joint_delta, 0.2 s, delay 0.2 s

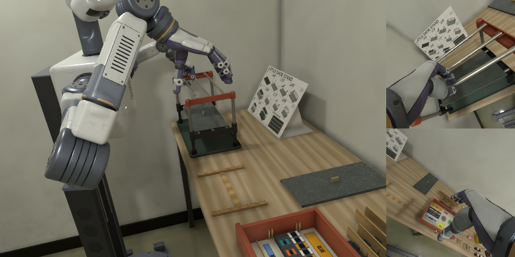R joints 81 72 -27 119 -85 103 -151, 411 -325 1354, 5 3 -100, 95 29 6, 96, tips 15 -12 123, 21 106 124, 4 106 125, -13 107 122, -28 104 102. L joints 118 128 -101 132 -103 80 -160, 292 498 1110, -9 -6 -99, -96 -25 10, 7, tips 16 -35 124, 24 -57 126, 7 -58 125, -10 -42 56, -22 -42 51. Torso joints 799. Base. Camera 453 -1037 1572, -9 90 -42, 99 5 -11

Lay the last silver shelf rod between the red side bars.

R501499500499500501500500 L500507477503471488495493t501489497i499506498m500504499r500500500l500500500 B500500500
